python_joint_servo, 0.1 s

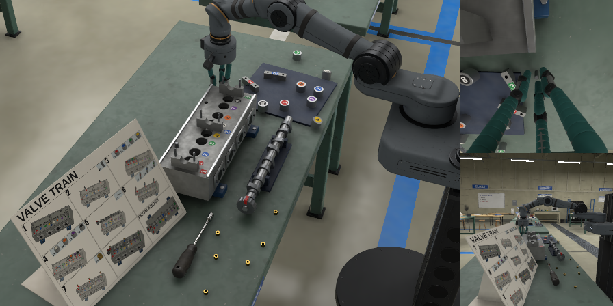R joints 4 9 70 46 -21 75 17, 712 -127 35, 1 0 -100, 78 63 0, 24. Torso joints 756. Base. Camera 61 1521 1320, 26 -70 -66, -94 -35 1
arm.servo_j([0.074, 0.154, 1.215, 0.808, -0.367, 1.312, 0.296])
arm.gripper.move(0.024)
torso.move(0.756)
base.move(0.000, 0.000, 0.000)

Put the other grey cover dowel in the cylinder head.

arm.servo_j([0.072, 0.158, 1.213, 0.815, -0.363, 1.302, 0.298])
